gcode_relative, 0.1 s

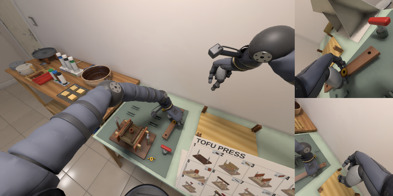R 514 -221 1223, 0 0 -100, 100 0 0, 17, tips 15 24 124, 15 69 125, 6 43 74, -10 40 66, -22 39 60. L 534 -126 881, 17 -11 -98, 51 86 -1, 27, tips 15 -26 124, 24 -68 125, 6 -68 125, -10 -40 59, -21 -40 54. Base. Camera 131 7 1515, 69 7 -72, 10 -99 0

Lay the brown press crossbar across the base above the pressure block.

T1 G91 G1 X0.0 Y0.0 Z0.0 A0.0 B0.0 C0.0 S16.2
T2 G91 G1 X-4.8 Y11.6 Z12.4 A0.1 B0.2 C4.7 S12.6
